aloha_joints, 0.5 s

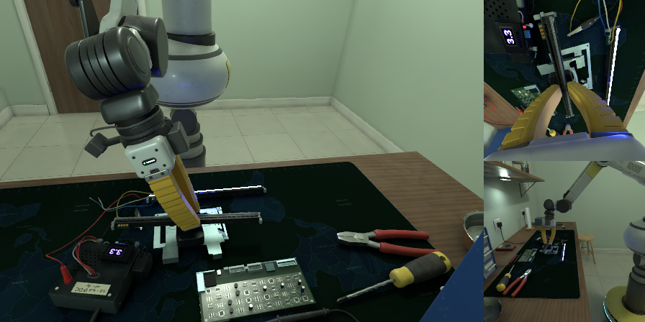R joints 101 65 139 20 90 -97, -15 -674 48, 33 -7 -94, 8 100 -5, 13. Torso joints 147. Camera -28 -1039 395, 21 82 -54, 98 -21 5
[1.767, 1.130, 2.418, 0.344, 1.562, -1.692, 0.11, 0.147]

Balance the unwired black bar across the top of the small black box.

[1.767, 1.152, 2.430, 0.344, 1.563, -1.693, 0.03, 0.147]
